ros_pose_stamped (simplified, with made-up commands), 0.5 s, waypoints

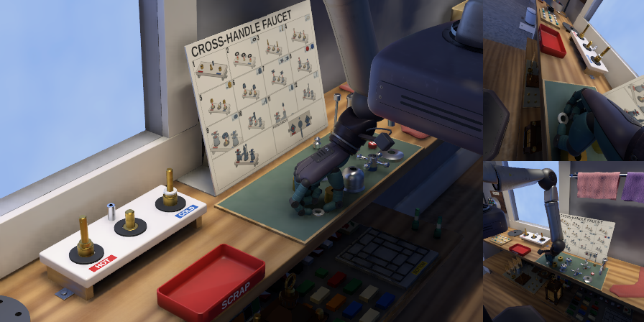R 377 -46 1, -8 3 -100, 42 91 -1, 12, tips 17 28 106, 17 66 107, 7 43 74, -10 40 66, -21 39 59. Base. Camera -370 872 734, 64 -61 -47, -69 -73 1
pose: {position: {x: 0.3766, y: -0.0460, z: 0.0011}, orientation: {x: -0.213, y: -0.976, z: -0.006, w: 0.043}}
gripper: {position: 0.0118}
thumb: {thumb_x: 0.0174, thumb_y: 0.0278, thumb_z: 0.1062}
index: {index_x: 0.0174, index_y: 0.0659, index_z: 0.1072}
middle: {middle_x: 0.0066, middle_y: 0.0434, middle_z: 0.0739}
ring: {ring_x: -0.0096, ring_y: 0.0400, ring_z: 0.0658}
little: {little_x: -0.0211, little_y: 0.0393, little_z: 0.0591}
base: {forward: 0.0000, left: 0.0000, turn_left: 0.000}

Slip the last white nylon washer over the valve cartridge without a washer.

pose: {position: {x: 0.3769, y: -0.0464, z: 0.0008}, orientation: {x: -0.213, y: -0.976, z: -0.006, w: 0.044}}
gripper: {position: 0.0000}
thumb: {thumb_x: 0.0174, thumb_y: 0.0317, thumb_z: 0.1054}
index: {index_x: 0.0177, index_y: 0.0599, index_z: 0.1061}
middle: {middle_x: 0.0066, middle_y: 0.0434, middle_z: 0.0697}
ring: {ring_x: -0.0096, ring_y: 0.0400, ring_z: 0.0617}
little: {little_x: -0.0211, little_y: 0.0393, little_z: 0.0561}
base: {forward: 0.0000, left: -0.0001, turn_left: 0.000}
